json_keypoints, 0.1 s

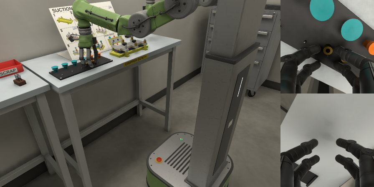R 573 -278 955, 0 0 -100, -64 77 0, 33, tips 19 -24 147, 18 25 147, -18 24 147, -18 -24 147. L 467 314 883, 0 0 -100, 54 -84 0, 25, tips 18 21 147, 18 -21 147, -18 -21 147, -18 21 147. Base. Camera -378 822 1258, 60 -62 -51, -73 -69 -2
{"right": {"points": [573.0, -278.2, 1074.5, 590.4, -298.6, 954.6, 556.1, -257.8, 954.5], "thumb": [18.5, -24.5, 146.9], "index": [18.4, 24.8, 146.8], "middle": [-18.4, 24.0, 146.8], "ring": [-18.4, -24.0, 146.6]}, "left": {"points": [467.0, 314.7, 1003.4, 479.6, 295.3, 883.5, 455.3, 333.4, 883.3], "thumb": [18.2, 20.6, 146.8], "index": [18.4, -20.5, 146.7], "middle": [-18.4, -20.8, 146.9], "ring": [-18.4, 20.5, 146.6]}, "base": [0.0, 0.0, 0.000]}

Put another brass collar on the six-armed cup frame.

{"right": {"points": [573.0, -278.2, 1074.6, 590.3, -298.4, 954.6, 556.2, -257.7, 954.6], "index": [18.4, 24.7, 146.9], "middle": [-18.4, 23.9, 146.8], "ring": [-18.4, -24.3, 146.7]}, "left": {"points": [467.0, 314.7, 1003.4, 476.8, 299.7, 883.5, 458.1, 329.0, 883.3], "thumb": [18.2, 14.7, 146.8], "index": [18.4, -15.4, 146.7], "middle": [-18.4, -14.9, 146.9], "ring": [-18.4, 15.4, 146.6]}, "base": [-0.1, 0.0, 0.000]}
